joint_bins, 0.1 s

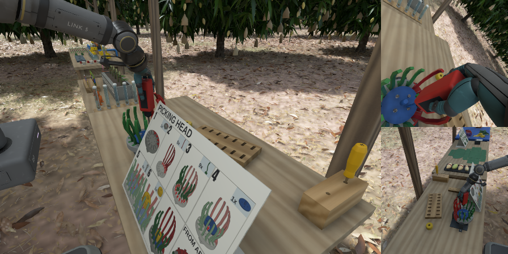R joints 65 41 70 98 -15 40 -47, 530 -9 253, 3 -2 -100, 69 72 0, 35, tips 14 14 105, 20 62 105, 3 61 104. Torso joints 590. Base. Camera 327 -677 479, 44 77 -46, 87 -49 0

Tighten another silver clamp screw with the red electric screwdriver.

128 128 128 128 128 128 128 65 128 128 128 128 128 128 128 128 128 128 128 128 128
